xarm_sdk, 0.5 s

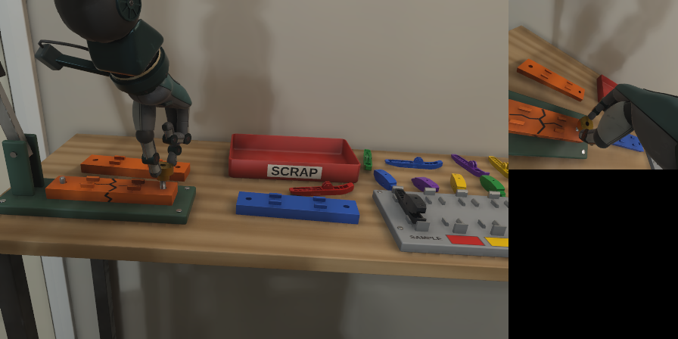R 522 -339 851, 0 0 -100, 79 -61 0, 13, tips 15 25 124, 16 63 125, 6 44 68. Camera -21 -330 1080, 89 -22 -40, -22 -97 5
arm.set_servo_cartesian([522.1, -339.2, 851.0, -179.9, 0.1, 52.3])
arm.set_gripper_position(115)
arm.move_thumb(15.2, 25.3, 124.5)
arm.move_index(16.0, 63.1, 125.0)
arm.move_middle(6.3, 43.6, 67.6)

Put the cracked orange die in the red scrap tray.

arm.set_servo_cartesian([580.0, -392.4, 859.7, -180.0, 0.1, 51.8])
arm.set_gripper_position(0)
arm.move_thumb(15.6, 38.6, 123.0)
arm.move_index(16.4, 53.9, 123.9)
arm.move_middle(6.4, 44.1, 68.6)
